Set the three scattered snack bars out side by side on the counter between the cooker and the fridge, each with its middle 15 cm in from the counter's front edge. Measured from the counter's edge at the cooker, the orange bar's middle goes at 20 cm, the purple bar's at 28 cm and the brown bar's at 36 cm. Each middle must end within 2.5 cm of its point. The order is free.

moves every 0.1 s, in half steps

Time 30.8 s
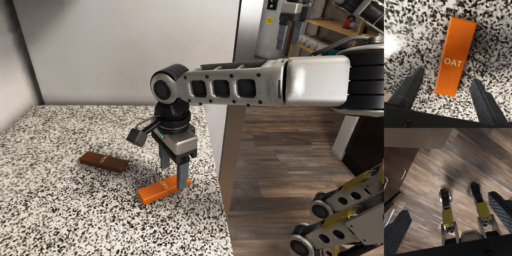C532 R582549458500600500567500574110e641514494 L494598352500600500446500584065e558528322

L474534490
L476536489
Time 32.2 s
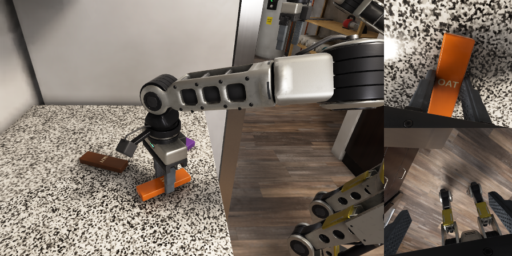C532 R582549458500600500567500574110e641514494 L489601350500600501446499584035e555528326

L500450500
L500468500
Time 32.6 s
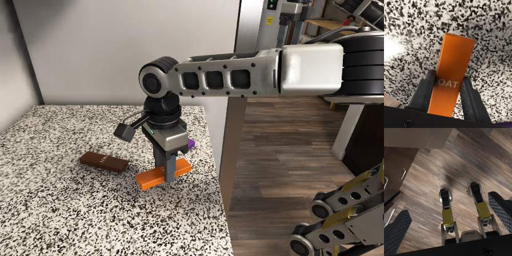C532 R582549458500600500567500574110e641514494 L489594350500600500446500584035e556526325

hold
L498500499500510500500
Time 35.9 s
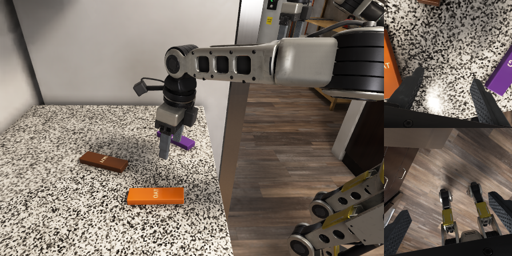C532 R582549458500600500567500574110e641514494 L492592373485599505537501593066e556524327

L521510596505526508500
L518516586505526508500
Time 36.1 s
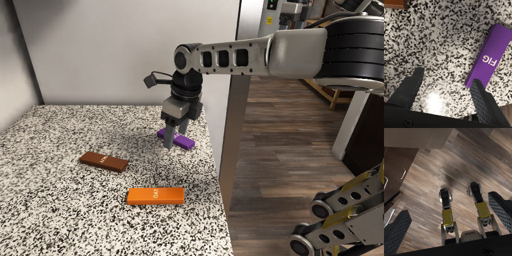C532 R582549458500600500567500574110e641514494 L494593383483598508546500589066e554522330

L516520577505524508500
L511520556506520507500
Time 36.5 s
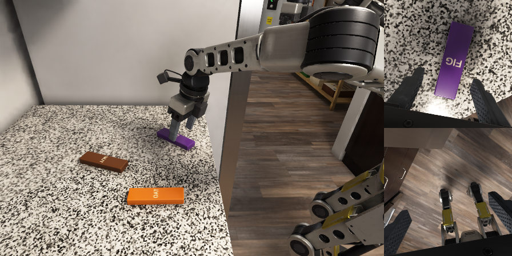C532 R582549458500600500567500574110e641514494 L497597396480597514560500580066e552521336

L500502504
L500500500502500501500
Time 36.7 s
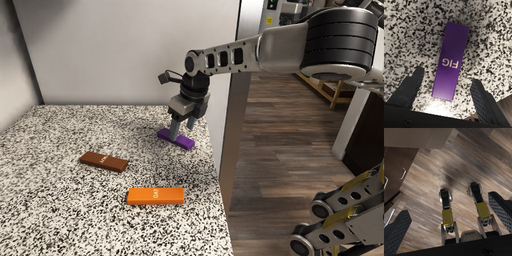C532 R582549458500600500567500574110e641514494 L497598396480597515561500580066e552521336

hold
hold
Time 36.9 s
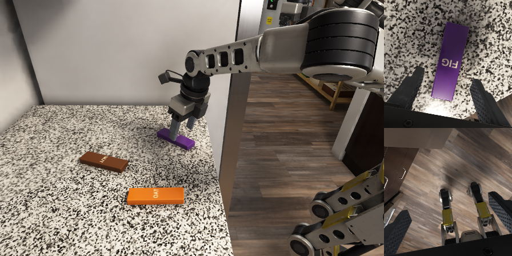C532 R582549458500600500567500574110e641514494 L497598396480597516561500580066e552521335

L488518510
L476534519
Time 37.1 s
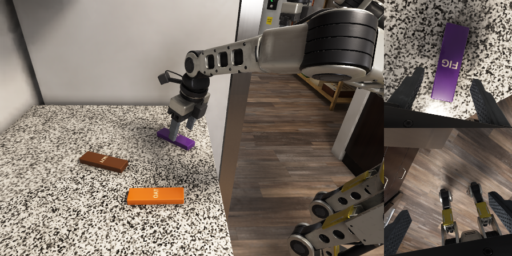C532 R582549458500600500567500574110e641514494 L496599397480597516561500580066e551522337

L478536517
L488524510
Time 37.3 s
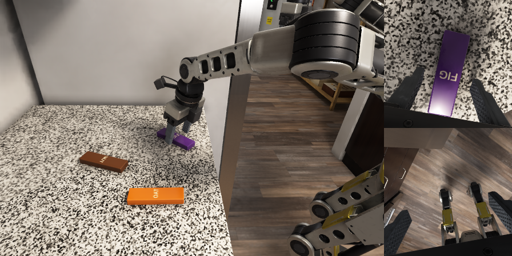C532 R582549459500600500567500574110e641514494 L493603399480597516561500580066e549523341

L496512505
hold
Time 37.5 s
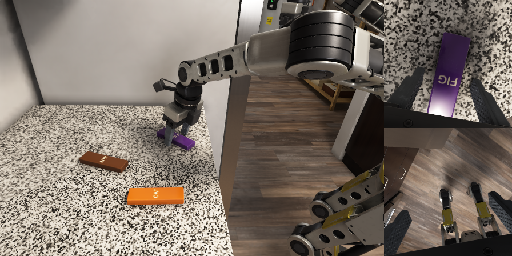C532 R582549458500600500567500574110e641514494 L493605400480597516561500580066e549523342

hold
L500500500500502500460
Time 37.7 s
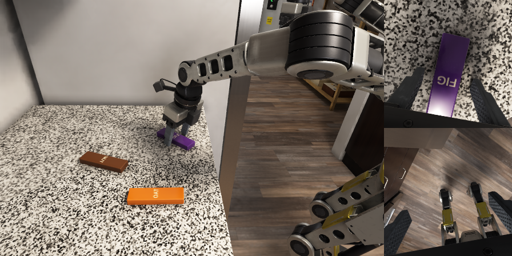C532 R582549459500600500567500574110e641514494 L493605400480597516561500580066e549523342

L500500500500502500460
L500500500500500500460
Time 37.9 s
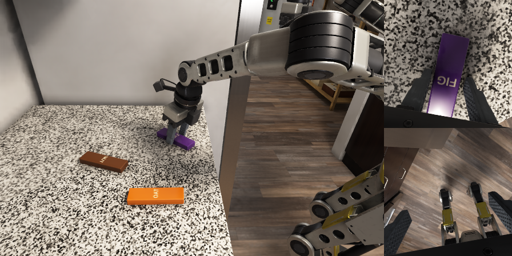C532 R582549458500600500567500574110e641514494 L493605400480597516561500579035e549523342

L501500498500498500465
L501496498
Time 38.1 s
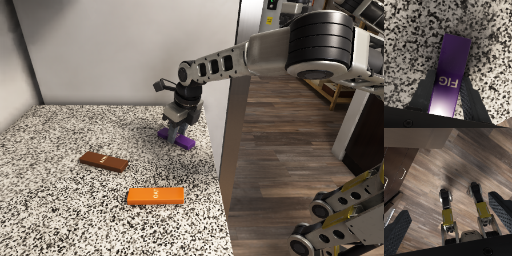C532 R582549458500600500567500574110e641514494 L493605400480597516561500579035e549523342

L500480500
L500462500
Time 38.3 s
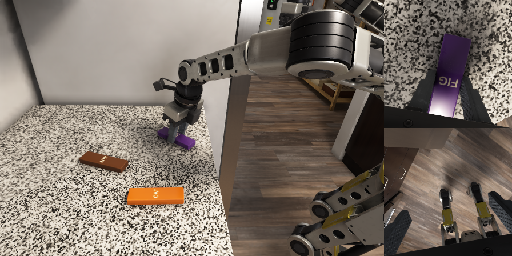C532 R582549458500600500567500574110e641514494 L493603400480597516561500580035e549523342

L500452500
L500452500
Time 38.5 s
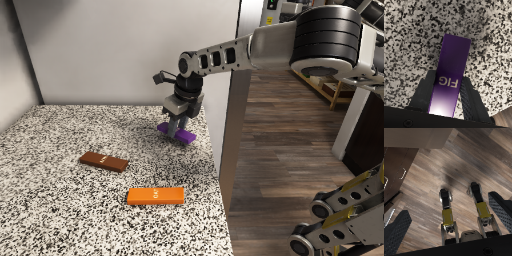C532 R582549458500600500567500574110e641514494 L493598400479597516561500579035e550521341

L500468500
hold
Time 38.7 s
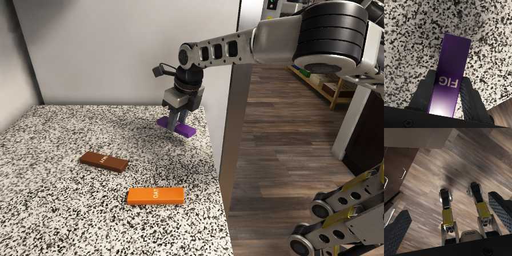C532 R582549458500600500567500574110e641514494 L493594400480597516561500579035e551520340

hold
hold
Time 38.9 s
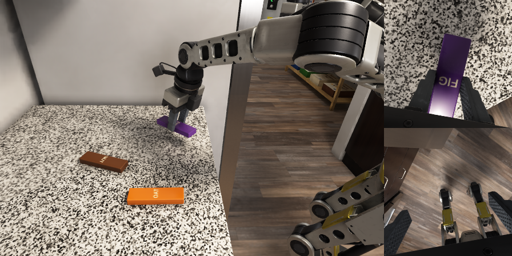C532 R582549458500600500567500574110e641514494 L493594400480597516561500580035e551520340

L497500492500492500500
L493500480500482500500
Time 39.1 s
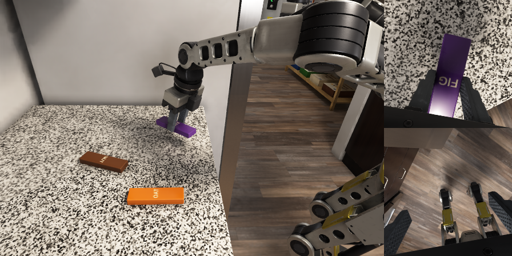C532 R582549458500600500567500574110e641514494 L492594399479597515557500582035e551520340

L490500460500472500500
L488500442500466500500e510510468
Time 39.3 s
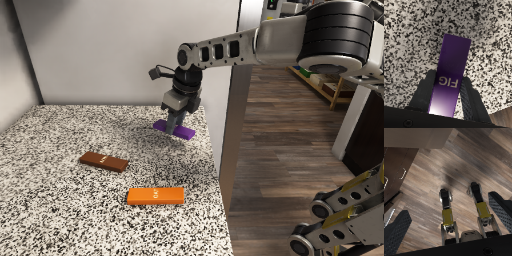C532 R582549459500600500567500574110e641514494 L491594394477597513548500588035e551520338

L485500428500464500500
L481500420500464500500
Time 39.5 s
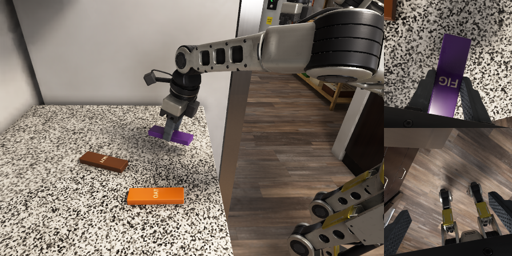C532 R582549458500600500567500574110e641514494 L489594386476597510535499594035e553521334

L480500417498464499500
L482502418498464499500
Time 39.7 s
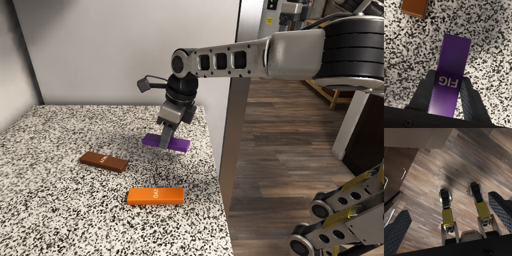C532 R582549458500600500567500574110e641514494 L487594377475597506523500597035e554523330

L482510423499464502500
L485522434499466502500
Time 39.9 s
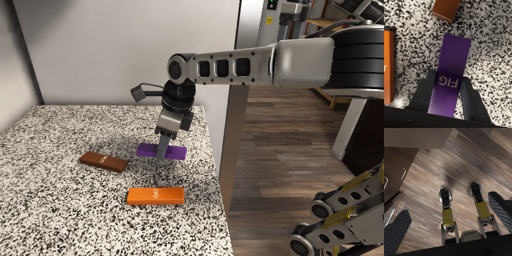C532 R582549458500600500567500574110e641514494 L485596369474597503509500600035e556525326

L490534453500470500500
L494542472500476500500
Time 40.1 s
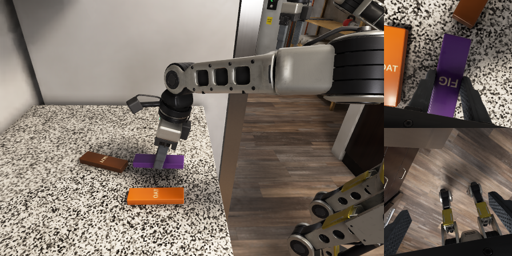C532 R582549458500600500567500574110e641514494 L484600364474597500499499600035e556526325

L497536486
L500524496500496500500
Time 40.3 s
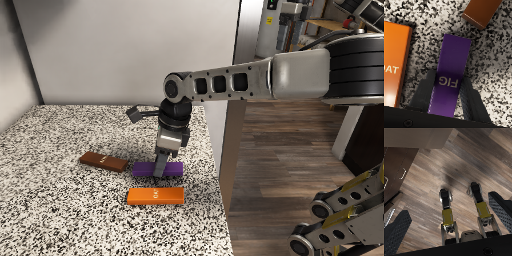C532 R582549458500600500567500574110e641514494 L484603363474597499496500600035e555527326

L500514500
L499508502500500500531
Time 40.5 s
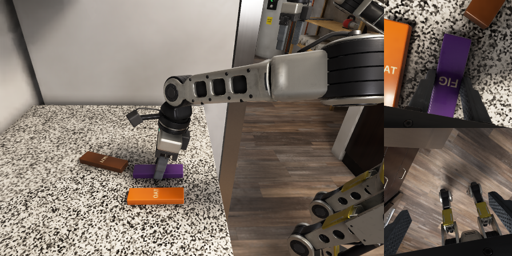C532 R582549458500600500567500574110e641514494 L484605363474597499495500600036e555527326

hold
hold
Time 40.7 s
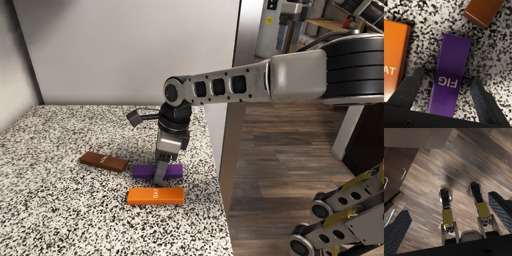C532 R582549458500600500567500574110e641514494 L484605363474597499495500600066e555527327

hold
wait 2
L500478500500506506500
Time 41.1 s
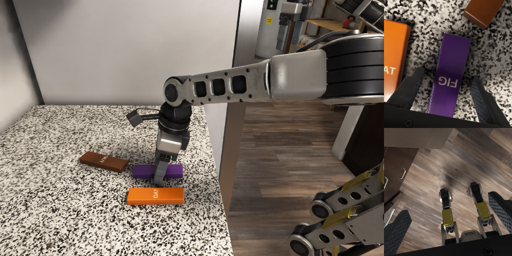C532 R582549458500600500567500574110e641514494 L484604363474596499496500600066e555527326

L498458499499512515500
L489454502500516522500
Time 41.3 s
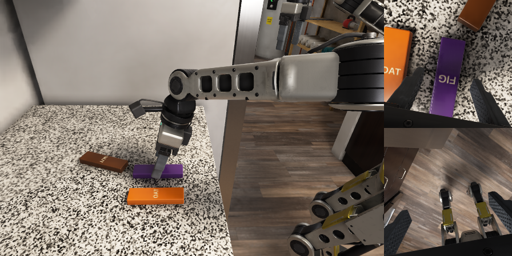C532 R582549458500600500567500574110e641514494 L484599363467594500501500600066e557528323

L477464504501520526500e520526465
L456476509503522527500e506524483
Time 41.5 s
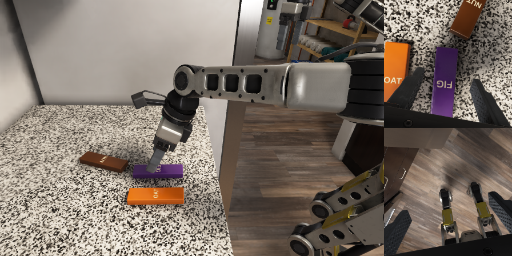C532 R582549458500600500567500574110e641514494 L480596364458591504509500600066e559530319

L438484511503522527500e497506503
L430496510503522527500
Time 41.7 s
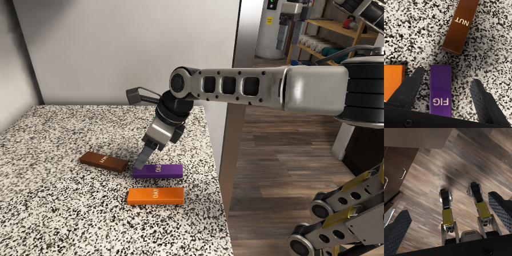C532 R582549458500600500567500574110e641514494 L473594365450586509517500599066e559531320

L432506510505522527500
L448512508506518524500
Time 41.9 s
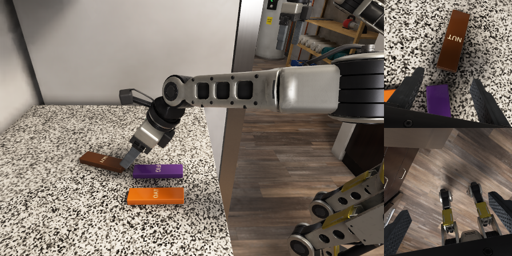C532 R582549458500600500567500574110e641514494 L466595366443581514525500597066e557531322

L467512507505514519500
L484508502502508511500
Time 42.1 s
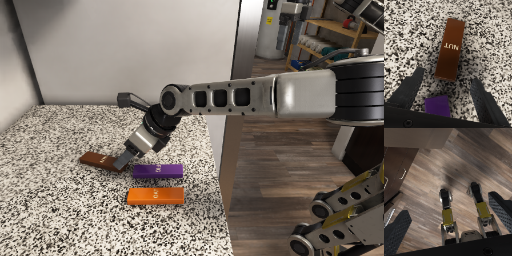C532 R582549458500600500567500574110e641514494 L464597367439577518529500596066e557532322

hold
hold
hold
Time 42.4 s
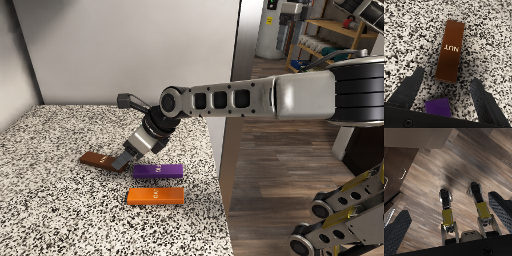C532 R582549458500600500567500574110e641514494 L463597367438577518529501596066e557532322

L483502504
L469504509
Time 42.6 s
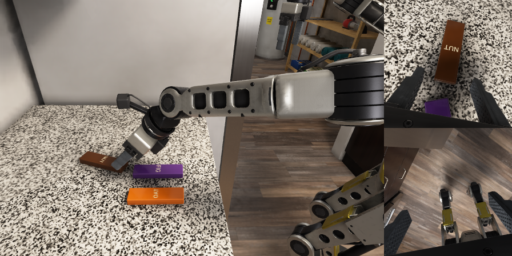C532 R582549458500600500567500574110e641514494 L462597367439577519529500596066e556532324

L460518515500502500500
L463532512
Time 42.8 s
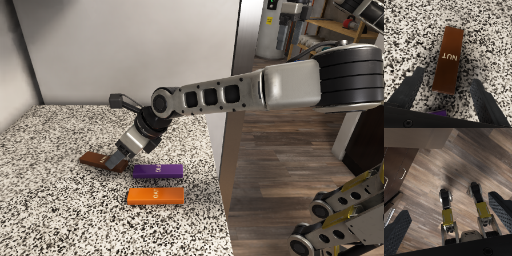C532 R582549459500600500567500574110e641514494 L458598368439577519530500595066e553531329

L478534507
L492524503
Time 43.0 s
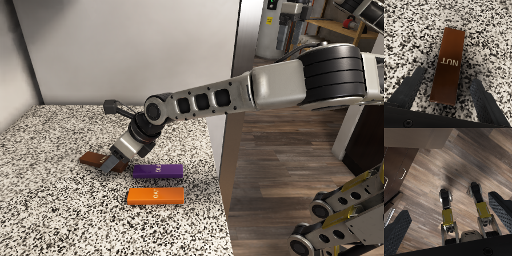C532 R582549458500600500567500574110e641514494 L455602369439577519530500595066e550532333

L498510499
hold
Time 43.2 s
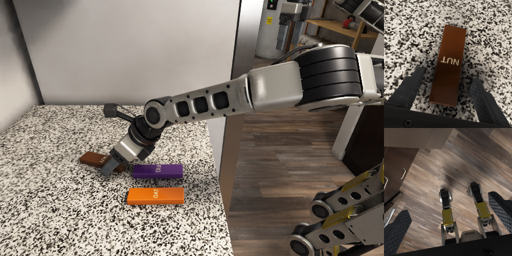C532 R582549458500600500567500574110e641514494 L455604369439577519530500595066e550533334

L500500500
L500500500500500500460
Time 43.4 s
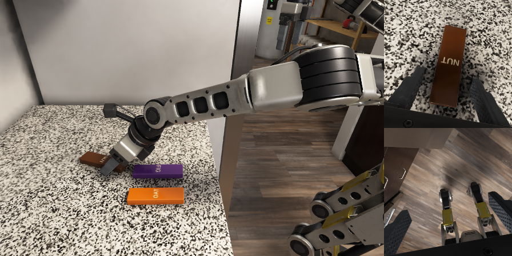C532 R582549458500600500567500574110e641514494 L455604369439577519530500595066e550533334

L500500500500500500460
L500500500500500500460
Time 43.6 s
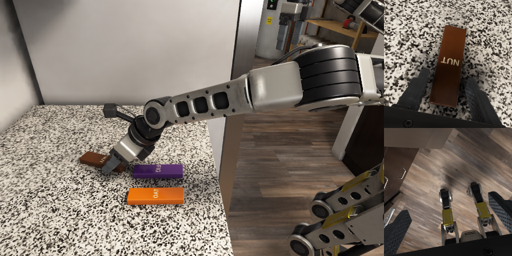C532 R582549458500600500567500574110e641514494 L455604369439577519530500595037e550533334

L502502501500500500463
L502498501
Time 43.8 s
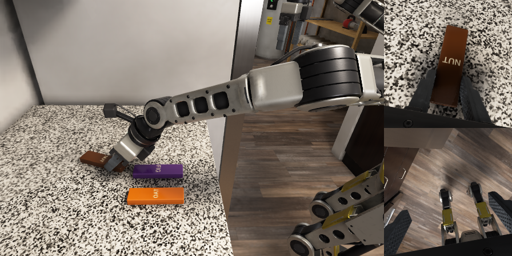C532 R582549458500600500567500574110e641514494 L455604369439577519530500595035e550533333

L500482500
L498464499
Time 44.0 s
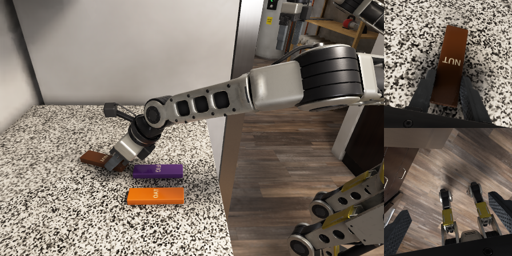C532 R582549458500600500567500574110e641514494 L455602369439577519530500595035e550532333

L500450500
L500450500
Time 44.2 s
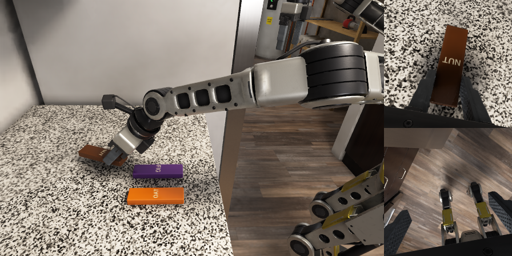C532 R582549458500600500567500574110e641514494 L455597369439577519530500595035e551531332

L501468498
hold
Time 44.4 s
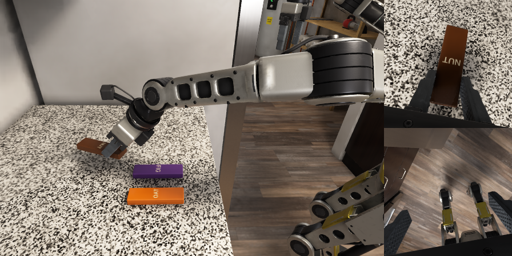C532 R582549458500600500567500574110e641514494 L455593369439577519530500595035e552530331

hold
hold
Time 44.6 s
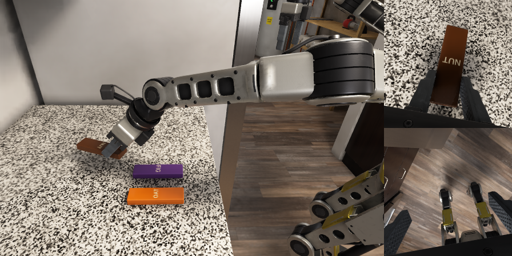C532 R582549458500600500567500574110e641514494 L455593369439577519530500595035e552530331

L509500505500494500500
L520500510500490500500
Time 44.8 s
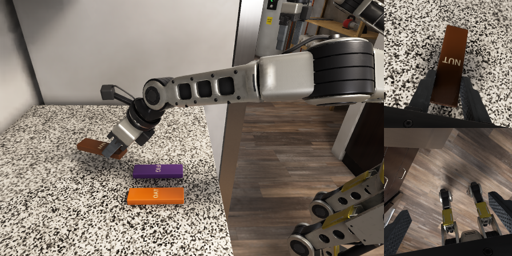C532 R582549458500600500567500574110e641514494 L456593369439577518529500596035e552529331

L536498518502486501500
L553498523500484500500e517476483
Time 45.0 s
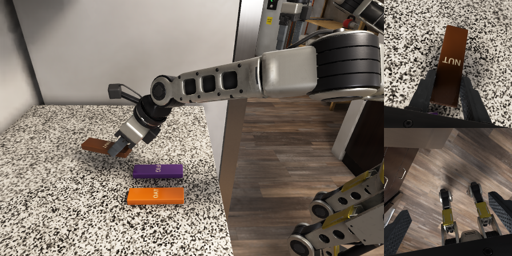C532 R582549458500600500567500574110e641514494 L459593371438577515524500597035e553527330

L568500528500482500500e518480481
L578500532500482500500e515486482
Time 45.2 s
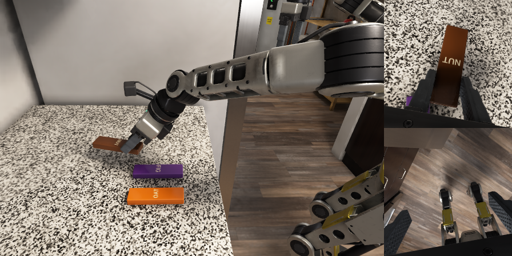C532 R582549458500600500567500574110e641514494 L466593374437577511517500598035e555524328

L579500534500482500500
L577500534500482500500
